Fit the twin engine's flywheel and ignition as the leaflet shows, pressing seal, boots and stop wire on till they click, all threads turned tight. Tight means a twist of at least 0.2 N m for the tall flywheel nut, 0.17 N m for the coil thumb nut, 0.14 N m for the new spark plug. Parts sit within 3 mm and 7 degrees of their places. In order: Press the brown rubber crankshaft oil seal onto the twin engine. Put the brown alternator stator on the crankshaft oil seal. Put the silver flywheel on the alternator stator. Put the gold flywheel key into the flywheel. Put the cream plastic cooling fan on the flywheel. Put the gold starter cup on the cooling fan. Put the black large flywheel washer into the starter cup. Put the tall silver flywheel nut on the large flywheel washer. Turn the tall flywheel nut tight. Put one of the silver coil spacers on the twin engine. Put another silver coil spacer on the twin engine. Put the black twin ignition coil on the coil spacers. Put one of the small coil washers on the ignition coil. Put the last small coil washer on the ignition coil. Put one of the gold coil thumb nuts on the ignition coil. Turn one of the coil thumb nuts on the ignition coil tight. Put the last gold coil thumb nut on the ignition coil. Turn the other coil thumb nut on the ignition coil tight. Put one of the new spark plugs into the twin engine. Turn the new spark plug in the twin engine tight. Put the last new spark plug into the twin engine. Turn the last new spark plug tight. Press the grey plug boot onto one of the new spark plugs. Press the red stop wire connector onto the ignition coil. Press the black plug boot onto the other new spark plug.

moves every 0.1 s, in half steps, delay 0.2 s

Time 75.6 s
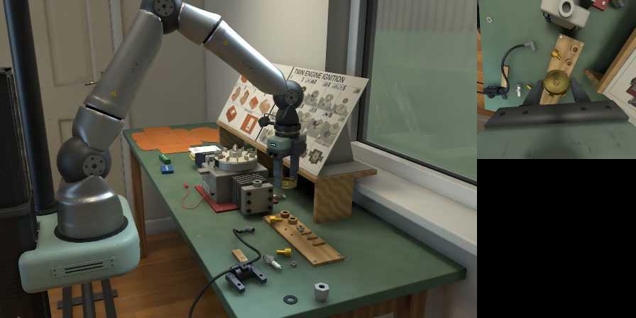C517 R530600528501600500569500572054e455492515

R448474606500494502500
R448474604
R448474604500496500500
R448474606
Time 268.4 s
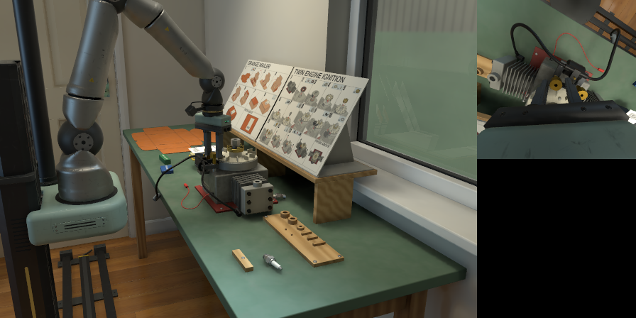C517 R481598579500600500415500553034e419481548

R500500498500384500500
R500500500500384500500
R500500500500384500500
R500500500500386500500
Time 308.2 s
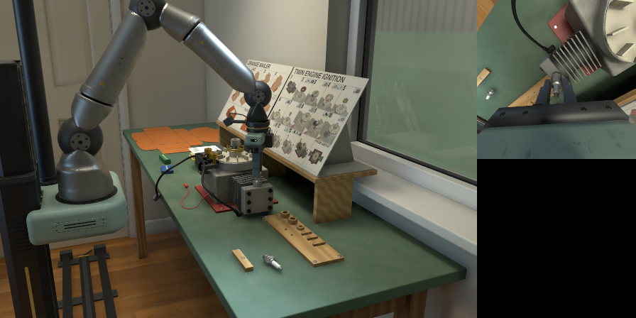C517 R514605552500600500533500594022e442490550

R500502500500608500500
R500502500500610500500
R500502500500610500500
R500502500500610500500
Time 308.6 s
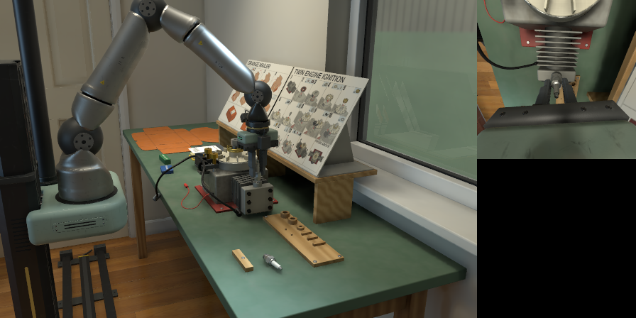C517 R514605552500600500592500539022e442491556

R498502500500610500500
R498502500500610500500
R498502500500608500500
R498502500500608500500
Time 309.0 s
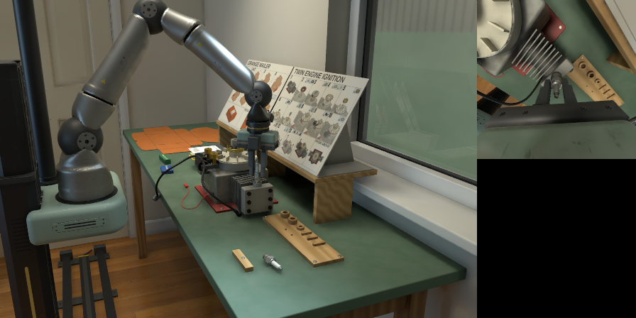C517 R514605552500600500590500457022e441493563

R498502500500610500500
R498502500500602500500
R498502500500562500500
R498502500500522500500
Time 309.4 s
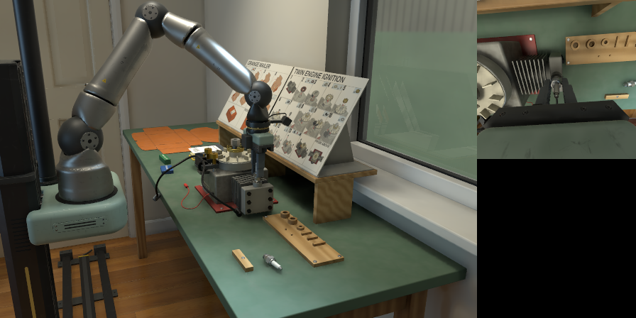C517 R514605552500600500530500404022e441496570

hold
hold
R498502500500452502511
R498502500500406500500
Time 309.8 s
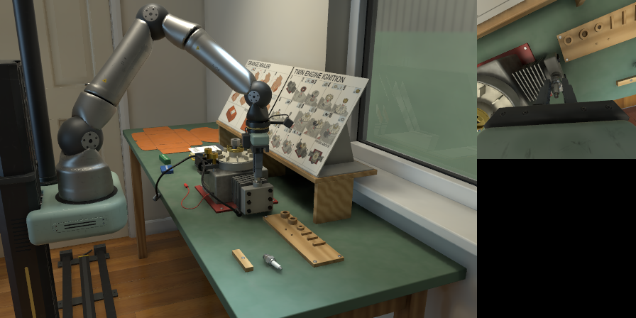C517 R514605552500600500511500401022e440497573

R500500500500390500500
R500498500500390500500
R500500500500390500500
R500500500500390500500
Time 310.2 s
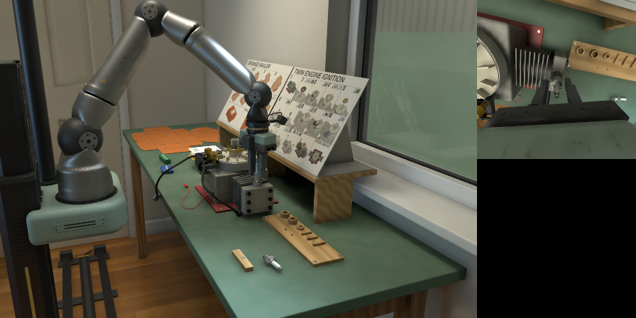C517 R514605552500600500570500429033e441495568

R500498500500390500500
R500500500500390500500
R500500500500392500500
R500500500500392500500
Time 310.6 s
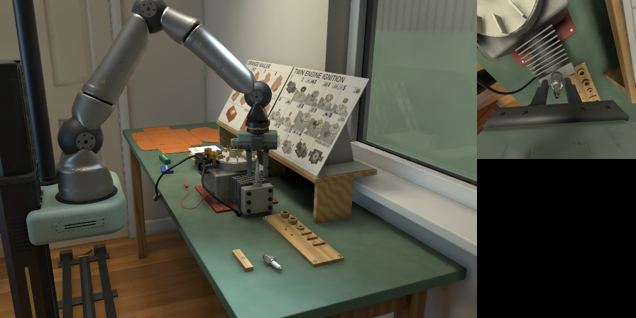C517 R514605552500600499600500505033e441492560

R500500500500390502500
R500500500500390502500
R500500500500392500500
R500500500502392500500
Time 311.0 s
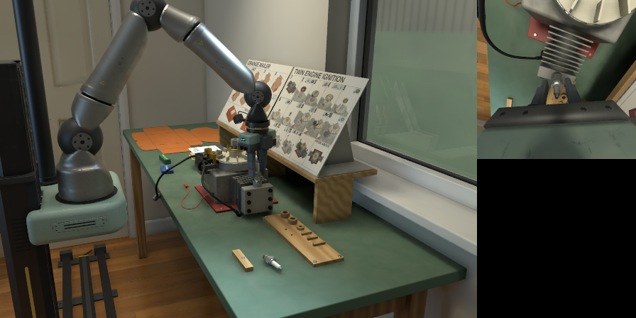C517 R514605552500600499563501577033e442491553

R500500500500390500500
R500500500500390500500
R500500500500390500500
R502500500500390500500
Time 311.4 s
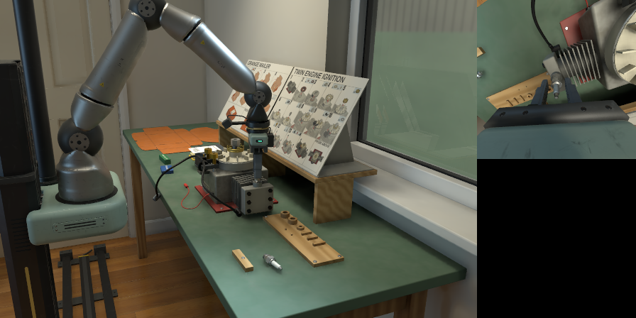C517 R514605552500600500485500599033e442490547

R500500500500390500500
R500500500500392500500
R500500500500392500500
R500500500500390500500
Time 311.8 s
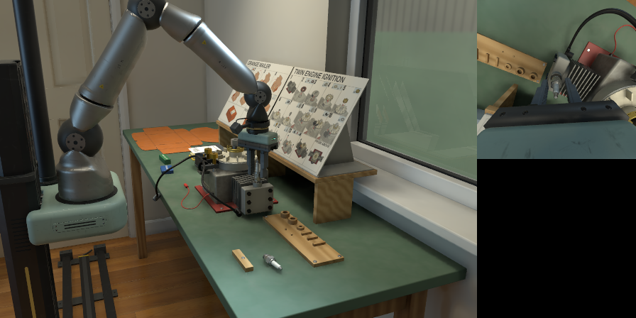C517 R514605552500600500417500555033e443490541

R500500500500390500500
R500500500500390500500
R500500500500390500500
R500500498500392500500
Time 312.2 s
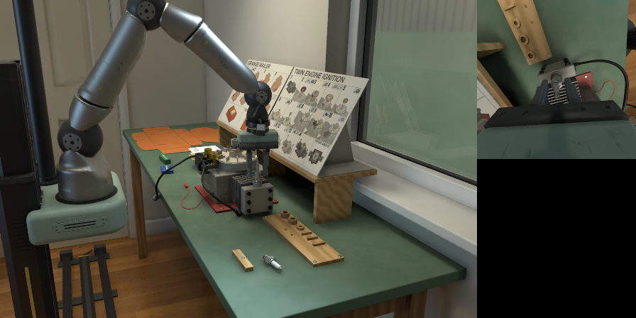C517 R514605552500600500403500475033e444490535

R500500500500392500500
R500500500500390500500
R500500500500390500500e504504476
R500500500500398500500
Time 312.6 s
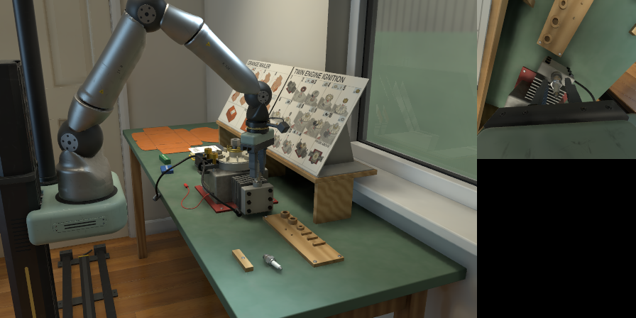C517 R514605552500600500454500411033e445491529

R500500500500438500500
R500500498500478500500
hold
hold
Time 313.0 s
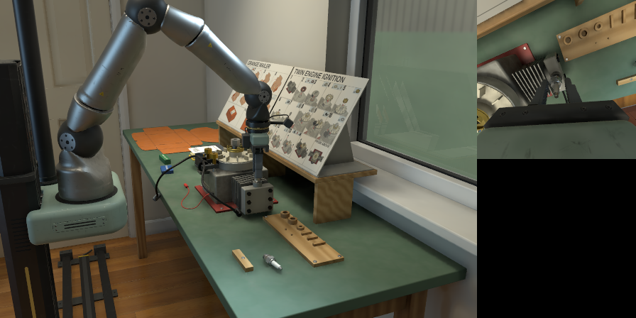C517 R514605552500600500511500401033e446492524

R500502500500546500467
R500502500500590500500
R500500502500604500500
R500500500500606500500
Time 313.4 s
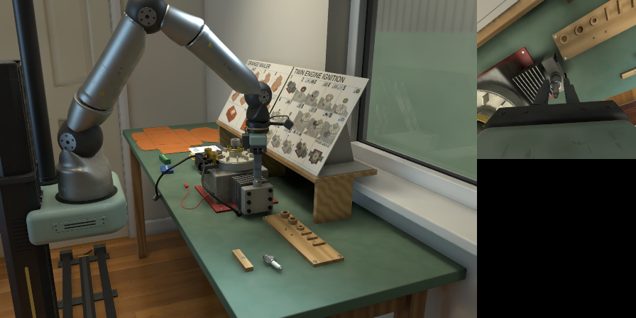C517 R514605552500600500489500401022e446492525

R500500500500604500500
R500500500500604500500
R500500500500606500500
R500500500500604500500
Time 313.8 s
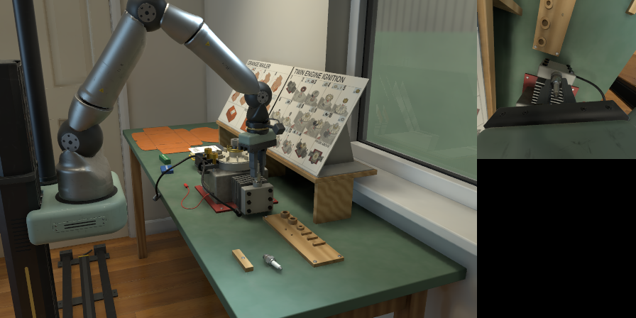C517 R514605552500600500421500439019e445491531

R500500500500604500500
R500500500500604500500
R500500500500604500500
R500500500500604500500
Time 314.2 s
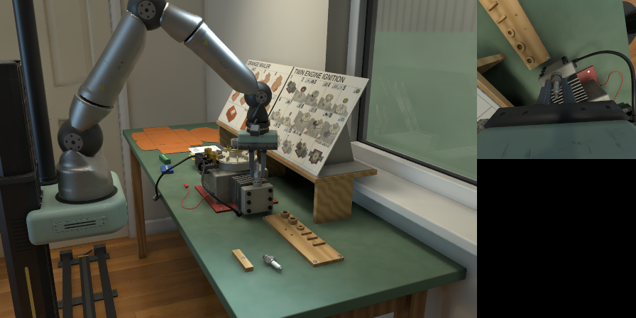C517 R514605552500600500401500514019e444490537

R498500500500604500500
R498500500500606500500
R498500500500606500500
R498500500500604502500
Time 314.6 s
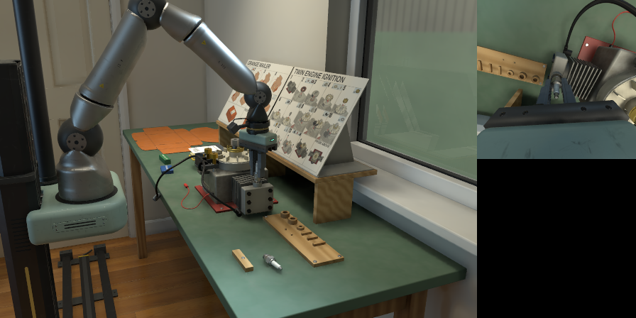C517 R514605552501600500441500581019e443490543

R498500500500604502500
R498500500500604500500
R498500500500604500500
R498500500500604502500
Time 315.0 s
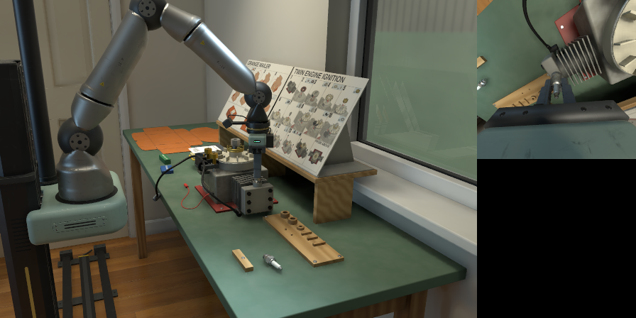C517 R514605552500600500517500599019e443490548

R498500500500604500500
R498500500500604500500
R498500500500604500500
R498500500500604500500
